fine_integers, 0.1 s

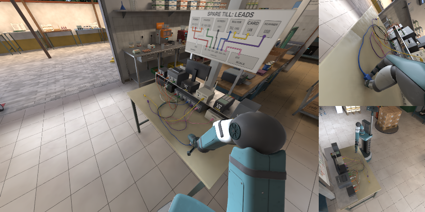R 484 225 15, 18 -17 -97, 69 72 0, 3, tips 16 35 124, 16 60 125, 6 45 65. Base. Head 32 42. Camera 10 218 766, 63 40 -67, 54 -84 0
48398,22466,1544,10860,26954,-1391,253,1623,3453,12434,1562,5953,12521,646,4461,6542,0,0,0,5646,7338

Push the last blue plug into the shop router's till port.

48603,22688,1480,8865,26594,-1591,0,1725,4503,12135,1762,5003,12220,645,4462,6342,2,0,1,5644,7338
